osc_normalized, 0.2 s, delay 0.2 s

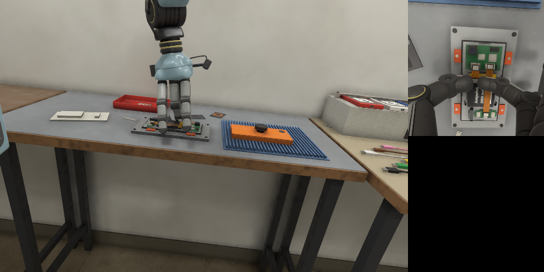R 536 -368 40, -8 -20 -98, -97 25 3, 5, tips 0 -16 158, 30 111 167, 0 12 160, -30 111 167. Camera -128 -285 254, 90 -21 -37, -19 -98 10

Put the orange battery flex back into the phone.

[0.002, 0.003, -0.032, 0.000, 0.000, 0.000, 0.97, 0.000, 0.000, 0.000, 0.000, 0.017, -0.012, 0.000, 0.000, 0.000, 0.000, 0.011, -0.016]
